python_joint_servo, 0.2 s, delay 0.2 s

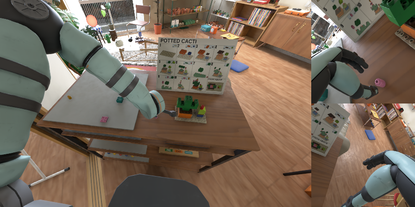R joints 112 97 -66 107 -132 124 -164, 448 -368 377, -8 3 -100, 90 -42 -8, 81, tips 13 -10 103, 18 89 104, 3 90 105. L joints 122 35 -120 121 76 -72 150, 453 52 58, 0 0 -100, -100 -10 0, 38, tips 12 -14 105, 20 -65 105, 6 -65 105. Torso joints 231. Base. Head 7 43. Camera 147 9 499, 62 9 -78, 12 -99 -2
right.servo_j([1.952, 1.686, -1.153, 1.862, -2.309, 2.156, -2.866])
right.gripper.move(0.081)
right.move_thumb(0.013, -0.010, 0.103)
right.move_index(0.018, 0.089, 0.104)
right.move_middle(0.003, 0.090, 0.105)
left.servo_j([2.127, 0.618, -2.097, 2.105, 1.318, -1.253, 2.617])
left.gripper.move(0.038)
left.move_thumb(0.012, -0.014, 0.105)
left.move_index(0.020, -0.065, 0.105)
left.move_middle(0.006, -0.065, 0.105)
torso.move(0.231)
base.move(0.000, 0.000, 0.000)
head.move(0.122, 0.748)

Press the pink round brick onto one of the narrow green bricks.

right.servo_j([1.953, 1.686, -1.153, 1.863, -2.309, 2.157, -2.866])
left.servo_j([2.112, 0.613, -2.103, 2.106, 1.301, -1.259, 2.632])
left.move_thumb(0.012, -0.013, 0.105)
head.move(0.123, 0.748)
